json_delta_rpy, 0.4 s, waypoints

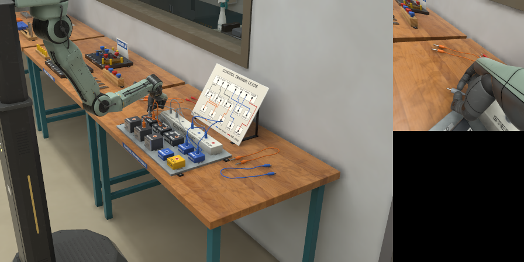R 631 284 32, -16 24 -96, 84 55 0, 0, tips 23 42 129, 25 67 131, 8 54 76, -13 52 67. Base. Camera -430 -1843 1078, 48 76 -44, 85 -53 1

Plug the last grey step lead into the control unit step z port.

{"arm": {"position": {"x": 0.0, "y": 0.0, "z": 4.0}, "rotation": {"roll": -0.2, "pitch": 0.0, "yaw": 0.0}, "thumb": {"thumb_x": 0.1, "thumb_y": 5.4, "thumb_z": -2.8}, "index": {"index_x": 0.9, "index_y": -5.9, "index_z": -3.8}, "middle": {"middle_x": 0.0, "middle_y": -0.2, "middle_z": 0.6}, "ring": {"ring_x": 0.0, "ring_y": 0.0, "ring_z": -0.1}}, "base": {"forward": -0.4, "left": 0.0, "turn_left": 0.0}}
